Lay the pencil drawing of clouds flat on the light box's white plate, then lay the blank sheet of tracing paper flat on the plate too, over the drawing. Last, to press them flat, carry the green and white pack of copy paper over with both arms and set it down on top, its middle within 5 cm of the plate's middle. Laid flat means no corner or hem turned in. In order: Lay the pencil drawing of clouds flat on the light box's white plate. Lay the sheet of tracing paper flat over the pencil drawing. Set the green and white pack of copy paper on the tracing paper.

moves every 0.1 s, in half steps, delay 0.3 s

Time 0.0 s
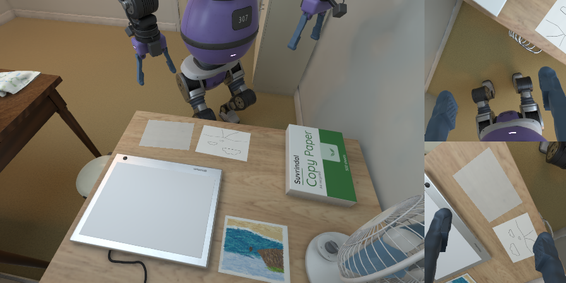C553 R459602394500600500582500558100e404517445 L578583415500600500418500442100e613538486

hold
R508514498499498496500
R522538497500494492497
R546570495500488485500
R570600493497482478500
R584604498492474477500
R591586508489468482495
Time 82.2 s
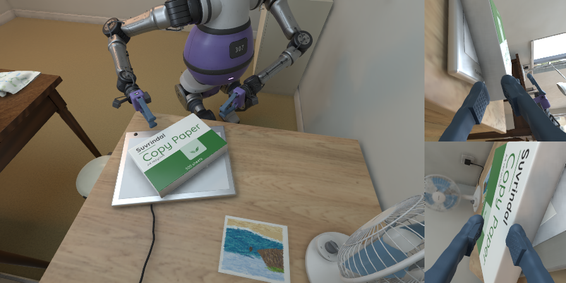C553 R448642380557526422485597521030e391614497 L518652405434510425493401492018e613623495

L600486520500482500500
L584488516500484500500
L563492511498488500500
L539494509498494500500
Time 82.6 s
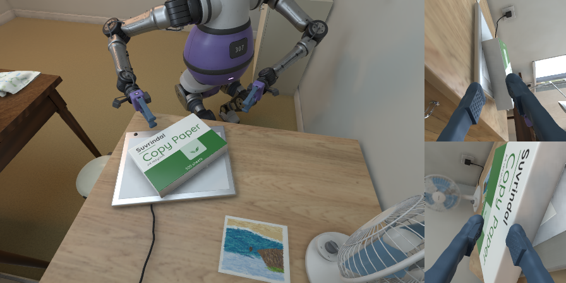C553 R448642380557526422485597521030e391614497 L543649410447511416494401491029e630615504

L519498503500496500500
L506500500
hold
hold
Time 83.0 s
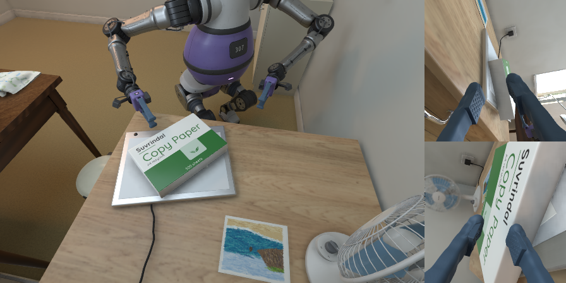C553 R448642380557526422485597521030e391614497 L557647413454510412495401491029e638612512

hold
R500494500e500496502 L500494500e500492498
R500482500e500484502 L500482500e500478500
R500466500e500468502 L500466500e500466500
R500456500e498456500 L500454500e502456500
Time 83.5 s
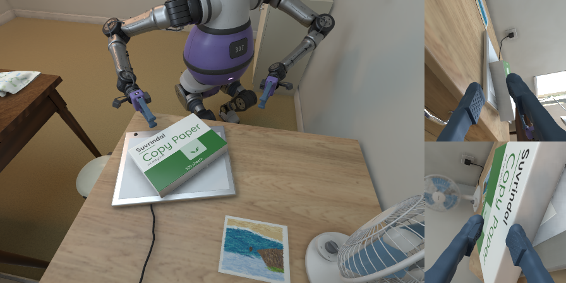C553 R448642380557526422485597521030e391613497 L558647414455511411495401491029e638612512

R500450500e496452501 L500448500e504450499
R500454500e498456500 L500454500e502454500
R500458500e500460502 L500458500e500458500
R500458500e500460502 L500460500e500460500
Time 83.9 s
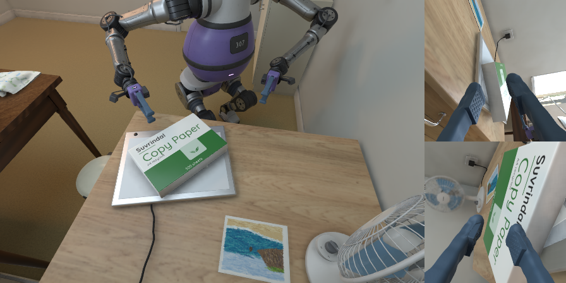C553 R448634380557526422485597521030e391607497 L558639414455510411495401491029e638605512

R500462500e500460500 L500462500e500462500
R500462500e500460500 L500462500e500462500
R500462500e500460500 L500462500e500462500
R500470500e504468501 L500470500e498468500
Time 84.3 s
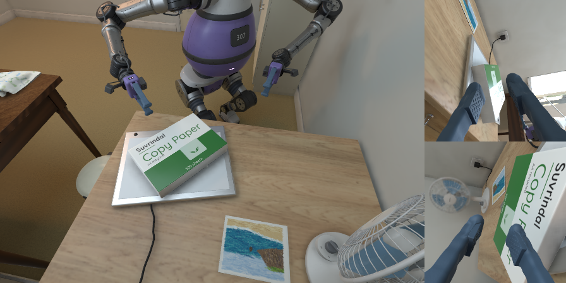C553 R448624380557526422485597521030e391597497 L558629414455511411495401491029e638595512

R500486500e505486503 L500486500e496484501
R500498500e502498501 Le498496500
hold
hold
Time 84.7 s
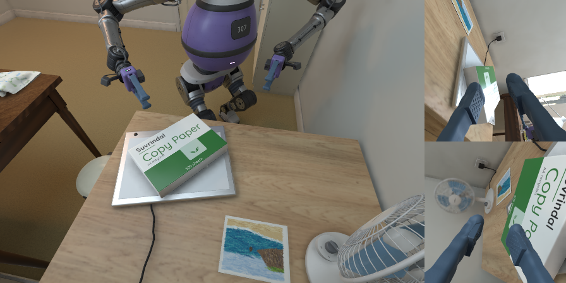C553 R448617380557526422485597521030e391589497 L558622414455510411495401491029e638587512

hold
R516502498501502496495e502508493
R536506495500504492482e505518486
R565512490498508484500
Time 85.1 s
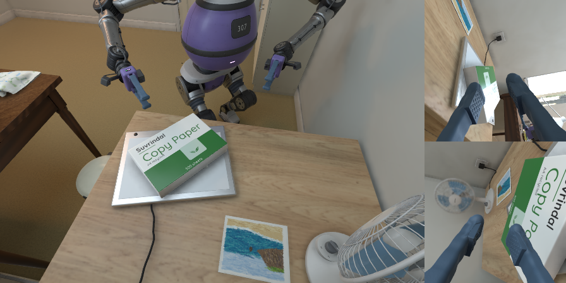C553 R448617380557526422485597521030e392589498 L558622414455511411495401491029e638587512

R592516487499510478494
R606520488500512475500
R610522493502512477495
R610526503507512480500
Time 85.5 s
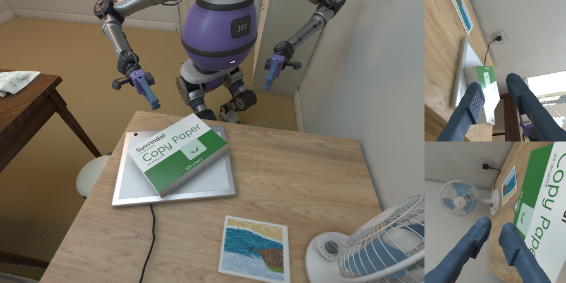C553 R459619378556520419495598521008e392592494 L558622414455511411495401491029e638587512

R609530514513514486500
R601538526517514496500
R590546537519512503500
R577550551522510513500
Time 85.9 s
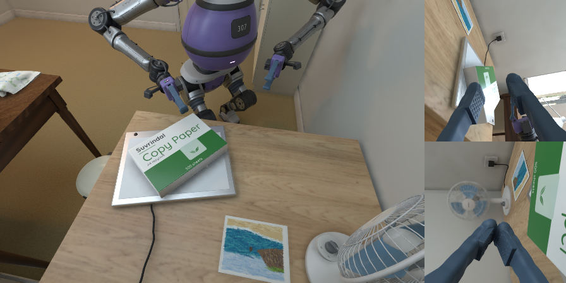C553 R483624377551514415513596523000e393594474 L558622414455511411495401491029e638587512

R563554563524510523500
R539554566524508531500
R514552565521506536500
R500552558517504535500
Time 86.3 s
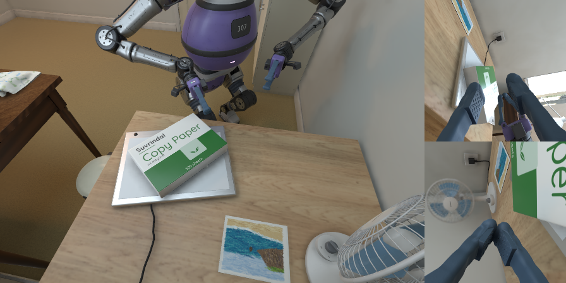C553 R502634386541529413511593536000e402603457 L558622414455511411495401491029e638587512

R495556547514502530500
R496566526509502518500
R498574509
R500572498500500502500
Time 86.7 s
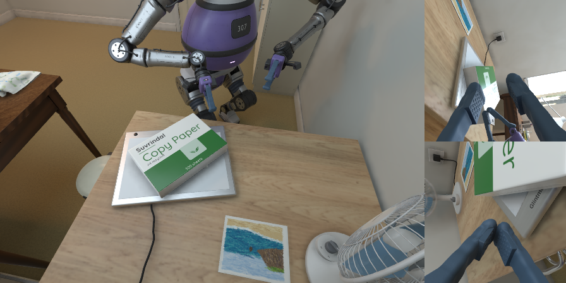C553 R505646400527549417490587549000e410614456 L558622414455511411495401491029e638587512

R500564492
R501544481
R501524471
R501510465500502500500
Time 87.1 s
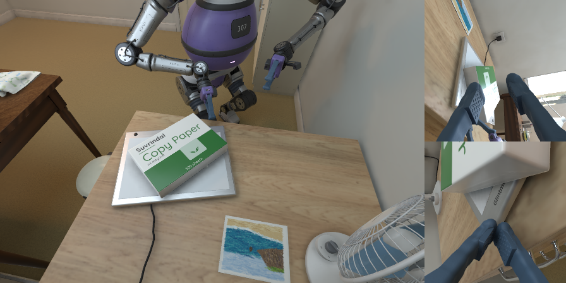C553 R505661402523553418485585551000e414619460 L558622414455511411495401491029e638587512

R500502461500504500500
R497510455502506500500
R494512434500508500500 L501504496
R501504498502500500500
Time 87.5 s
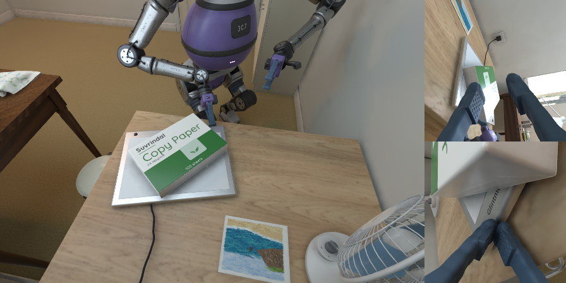C553 R505665396523552418486585550000e416621459 L558622414455510411495401491029e638587512

L500502498
hold
hold
hold
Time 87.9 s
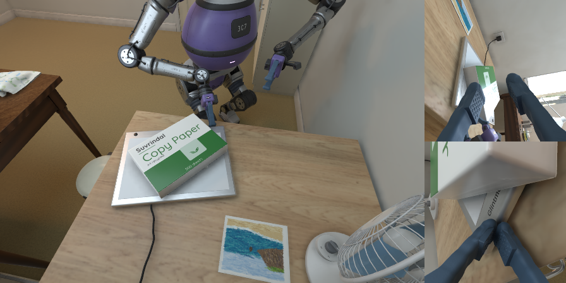C553 R505665396521553418487585552000e416621459 L558623414455511411495401491029e638587512

hold
R500502500
R500500500
R499500502
R498498509
R500498516502500501500
R502500516513502503500
R505504513526504506500
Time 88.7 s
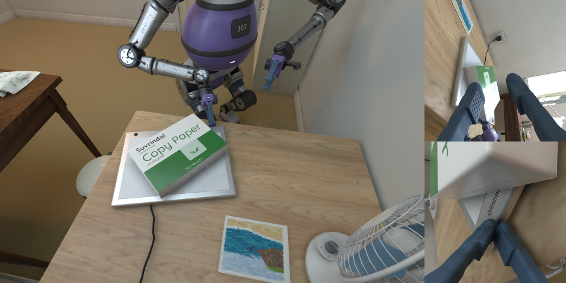C553 R505665396522554418487584552000e416621459 L558622414455511411495401491029e638587512

R511506510535506508500
R512508507541508508500
R514508507544508510500
R512506507544506510500
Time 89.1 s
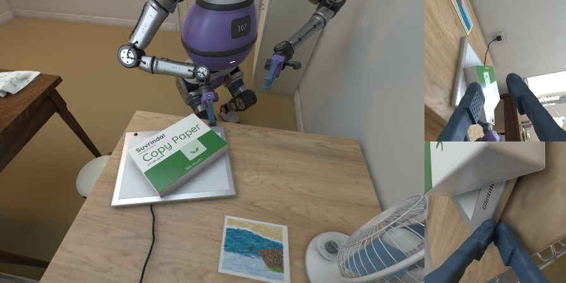C553 R505665399519562424486579560000e417621458 L558622414455511411495401491029e638587512

R512506505541506508500
R511506503537506507500
R509504494524504504500
R506502484511502501500
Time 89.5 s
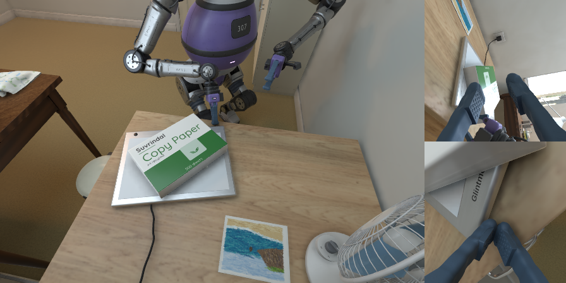C553 R508666401511584446485555582000e425624451 L558622414455511411495401491029e638587512

R503500481
R501500479500500500500
R501498473
R501500471
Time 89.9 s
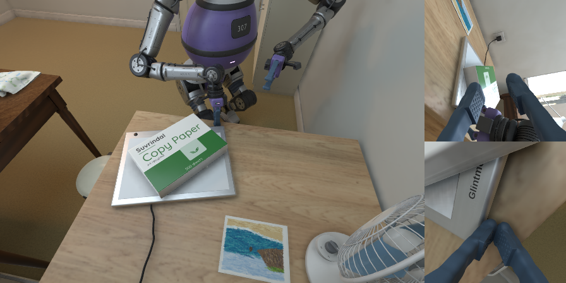C553 R510667400506593463486538592000e431625446 L558622414455511411495401491029e638587512

hold
R499502478
hold
hold
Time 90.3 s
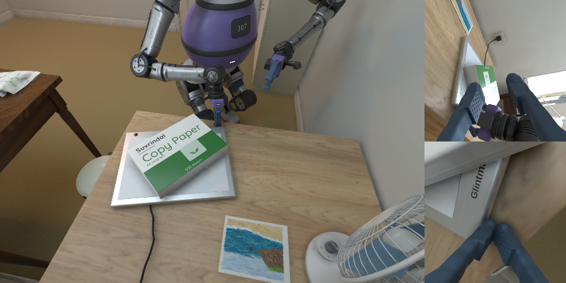C553 R511667399506593464486536592000e432625445 L558622414455510411495401491029e638587512

hold
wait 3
R498504482498502500500
R497504480
R499502471498504500500
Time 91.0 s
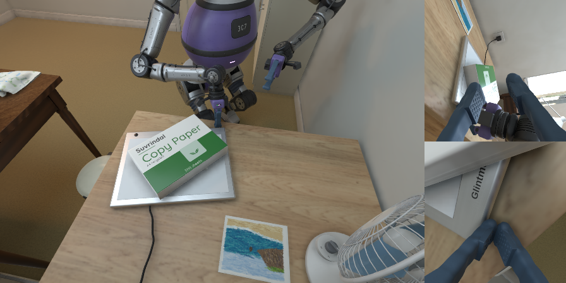C553 R511667398506593464486537592000e433625445 L558622414455510411495401491029e638587512

R499502463498506500500
R499502455496508499500
R498516466500508500500
R497520462500508502500
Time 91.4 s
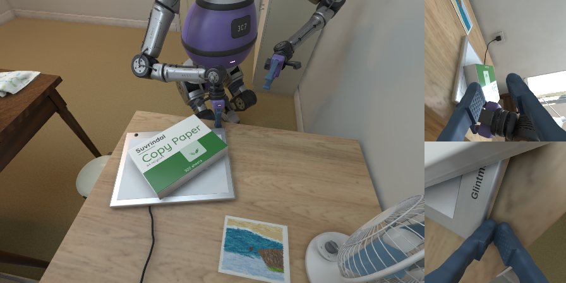C553 R511666396505593463488537592000e433625444 L558622414455510411495401491029e638587512

R498526457500508502500
R498528451498508500500
R500504498500500500500
R500504500 L500502498
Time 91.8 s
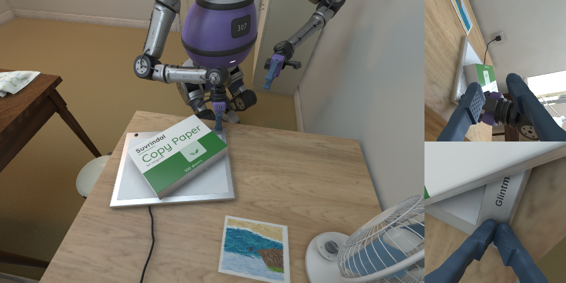C553 R511663390503593463493537593000e437625441 L558622414455510411495401491029e638587512

hold
hold
R500504500500500500500
hold
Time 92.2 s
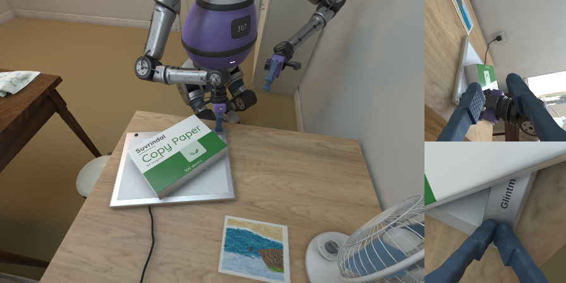C553 R512663389503593464493536593000e438625440 L557622414455510411495401491029e638587512

R500500502
R500492506
R497490521506498500500
R494492543515496502500
R493504547517496502500
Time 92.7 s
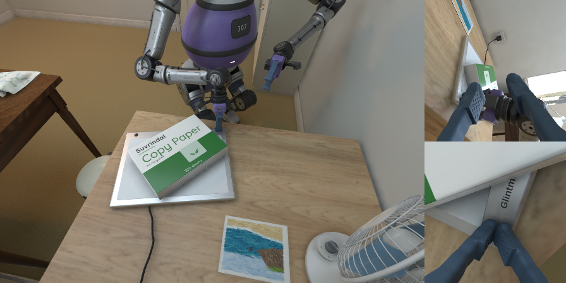C553 R512663389503593464493536593000e438625440 L557623414455511411495401491029e638587512

R495518536513496501500
R497530519508498500500
R499536504504498501500
R500528492
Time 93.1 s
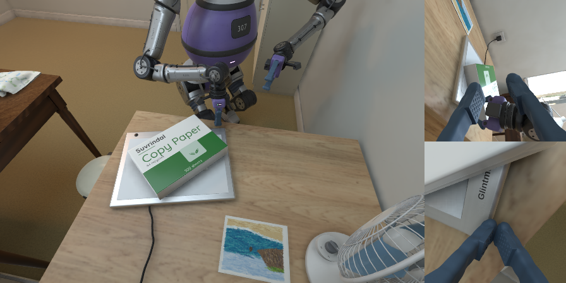C553 R511663397503596473491527596000e436625441 L558622414455510411495401491029e638587512

R501514481
R502504477500502500500
R503502472
R502502460498504499500
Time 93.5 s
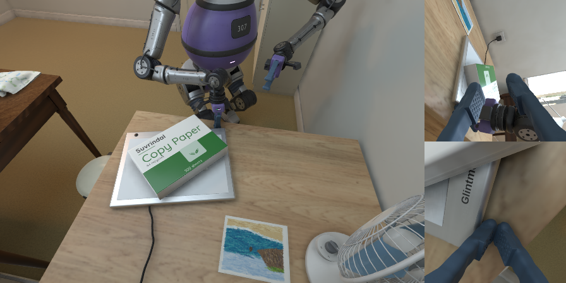C553 R510669398502597476489524596000e436626443 L558622414455511411495401491029e638587512

R501502454498506499500
R499504447498508500500
R498504441498508500500
R494504435498508500500
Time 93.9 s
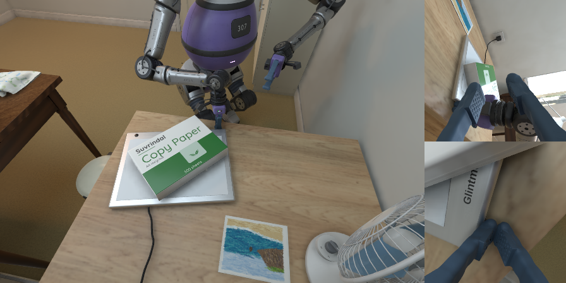C553 R511669395502597477491523597000e438626442 L558622414455510411495401491029e638587512

R493504430496510501500
R500506502502500500500
hold
R503504503
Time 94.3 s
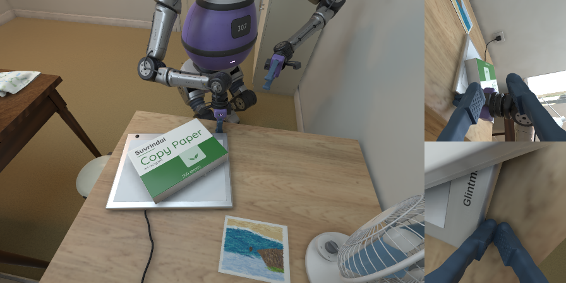C553 R512669390501597477495523597000e441626440 L558622414455510411495401491029e638587512

hold
hold
R506502500500502500500
R510502500500506500500
R513502495500510498500
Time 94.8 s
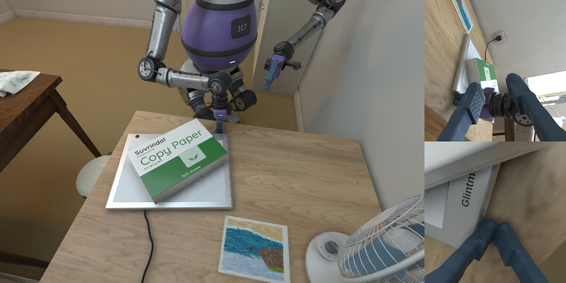C553 R512669390501597477495523597000e441626440 L557622414455510411495401491029e638587512

R514502490498510499500
R508502484498508500500
R504500476
R500500469498504500500
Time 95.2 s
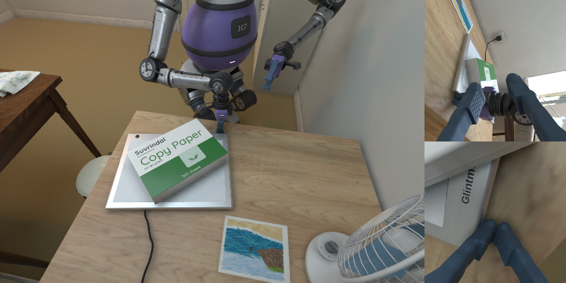C553 R513669390500597477499523597000e443627440 L557622414455510411495401491029e638587512

R500500465498506500500
R496502460
R494502458498508500500
R491502457
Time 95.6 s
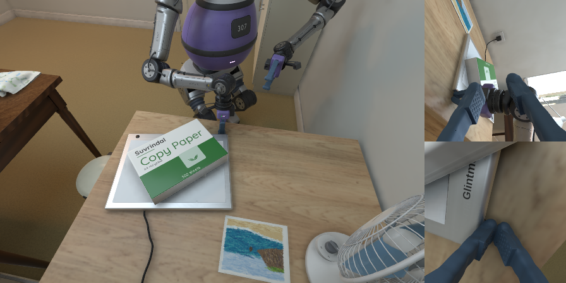C553 R515668389500597477502523597000e445627439 L558622414455510411495401491029e638587512

R493504454498510500500
R492504452496510501500
R490504451496510501500
R488504451496510501500
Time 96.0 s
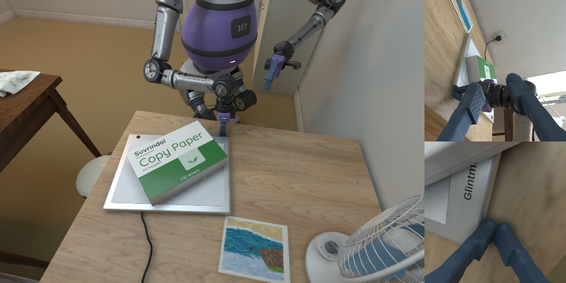C553 R516668385500597477504523597000e447627437 L558622414455510411495401491029e638587512

R488504451496510501500
R486504452499510502500
R486504452499512502500
R487504450
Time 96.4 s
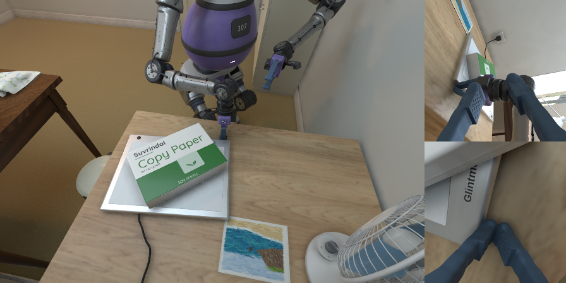C553 R516668381499597477508523597000e449626436 L558622414455510411495401491029e638587512

R488506451497510503500
R486506452497510503500
R486506452496510501500
R485504450498510500500
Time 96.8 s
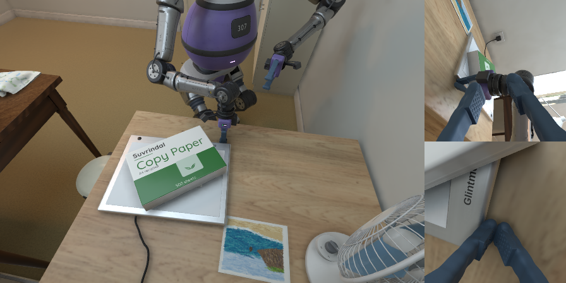C553 R516668377498597478511522597000e452625434 L558622414455510411495401491029e638587512

R485504450499510502500
R485506450497510503500
R484506452496510501500
R484506454498508500500
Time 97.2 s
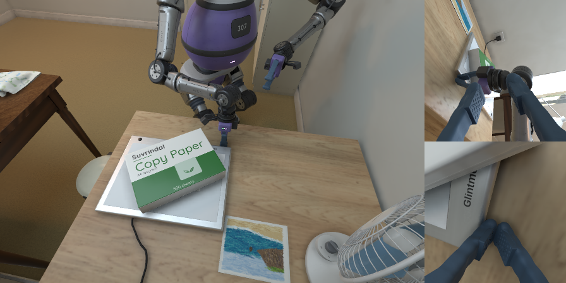C553 R516668372498597478515522596000e454625432 L558622414455510411495401491029e638587512

R483504455499508502500
R484504454499508502500
R484504452499508502500
R483504451496508501500
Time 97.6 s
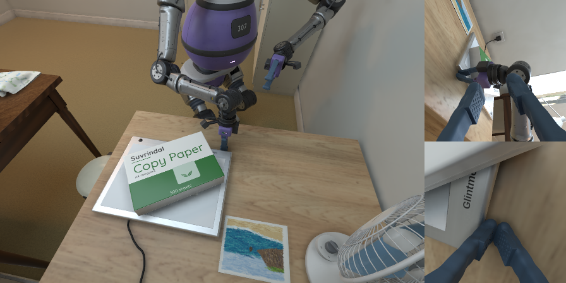C553 R516668367496597477519523595000e457624430 L558622414455510411495401491029e638587512

R482504453496508501500
R480504453499508502500
R483506455499508502500
R483506455496508501500
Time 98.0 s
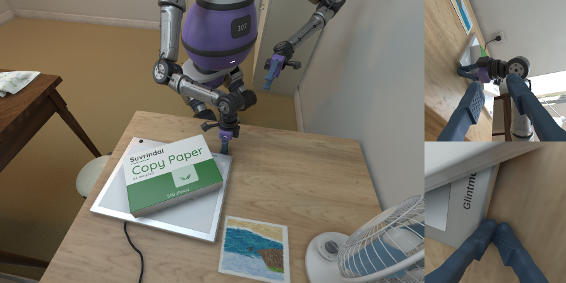C553 R516668363496597478523523595000e459622428 L558622414455510411495401491029e638587512

R483504455496506501500
R483506455497508503500
R482506453
R480508453497506503500
